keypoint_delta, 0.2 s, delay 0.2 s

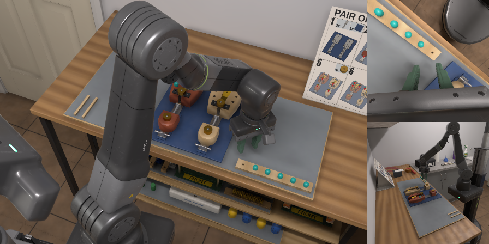R 178 905 643, 0 100 0, -93 0 -36, 33. Base. Camera 993, 0 78 63, 100 0 0

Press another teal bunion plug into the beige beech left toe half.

R527516467500501502502501498
